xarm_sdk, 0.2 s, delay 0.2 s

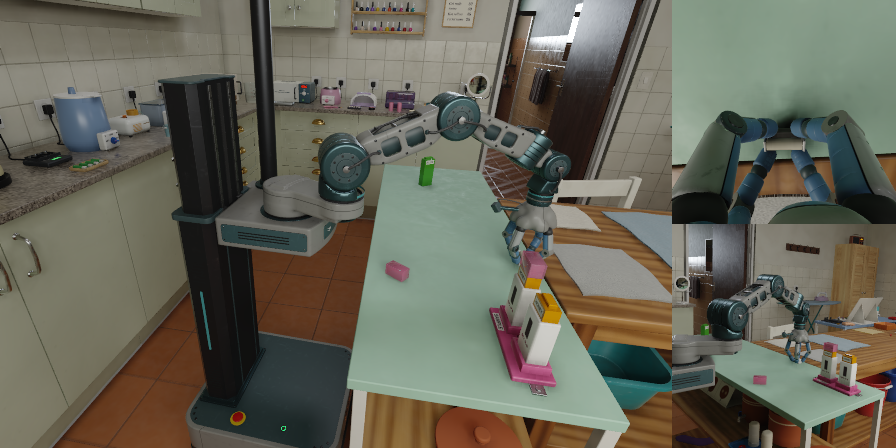R 699 91 21, 0 0 -100, 72 69 0, 31, tips 0 -24 157, 24 0 157, 0 26 157, -27 0 157. Base. Camera 363 -879 534, -17 88 -44, 98 21 3
arm.set_servo_cartesian([698.9, 90.9, 21.3, -179.9, -0.2, 133.6])
arm.set_gripper_position(163)
arm.move_thumb(0.0, -23.6, 157.2)
arm.move_index(24.3, 0.0, 157.2)
arm.move_middle(0.0, 26.1, 157.1)
arm.move_ring(-26.7, 0.0, 157.3)
base.move(0.0, 0.0, 0.0)

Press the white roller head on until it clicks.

arm.set_servo_cartesian([698.8, 91.0, 23.1, -179.9, -0.2, 133.6])
arm.set_gripper_position(39)
arm.move_thumb(0.0, 0.1, 144.3)
arm.move_index(-10.6, 0.0, 135.5)
arm.move_middle(0.0, -8.6, 136.2)
arm.move_ring(8.9, 0.0, 136.4)
